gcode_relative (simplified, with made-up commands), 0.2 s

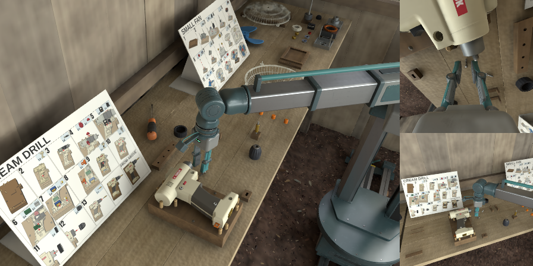R 610 -608 56, 9 -3 -100, -29 -96 0, 21. Base. Camera 1345 -275 920, -67 -31 -67, -46 89 5

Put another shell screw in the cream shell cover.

G91 G1 X-10.9 Y3.1 Z-7.7 A-0.5 B-2.0 C0.3 S21.3
